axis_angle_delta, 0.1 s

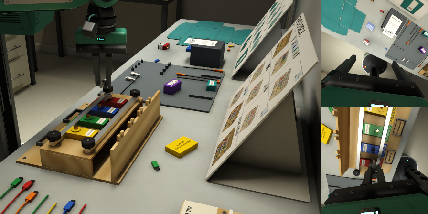R 401 -492 114, 0 1 -100, -100 -7 0, 14. L 562 110 319, 0 0 -100, 0 -100 0, 110. Base. Camera 525 -1298 431, 2 90 -43, 100 0 3

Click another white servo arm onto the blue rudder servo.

right position: -0.3 -3.9 -0.4; rotation: -0.03 -0.03 -1.00 10.3; gripper: 0.0
left position: 0.0 0.0 0.0
base: 0.0 0.0 0.0
